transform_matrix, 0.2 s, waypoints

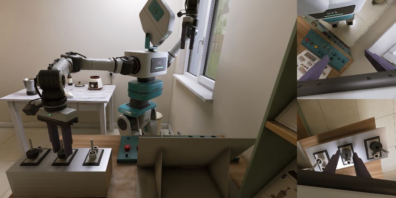R 215 -733 167, 0 0 -100, -96 -27 0, 46. L 320 40 546, 0 0 -100, 0 100 0, 128. Base. Camera 720 -933 539, -54 78 -33, 81 59 5
right matrix: 0.273 -0.962 0.002 0.215 -0.962 -0.273 -0.001 -0.733 0.001 -0.002 -1.000 0.167; gripper: 0.046
left matrix: -1.000 -0.001 -0.001 0.320 -0.001 1.000 0.000 0.040 0.001 0.000 -1.000 0.546; gripper: 0.128
base: 0.000 0.000 0.000

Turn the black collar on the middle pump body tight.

right matrix: 0.275 -0.961 0.002 0.215 -0.961 -0.275 -0.001 -0.733 0.001 -0.002 -1.000 0.168; gripper: 0.006
base: 0.000 0.000 -0.001
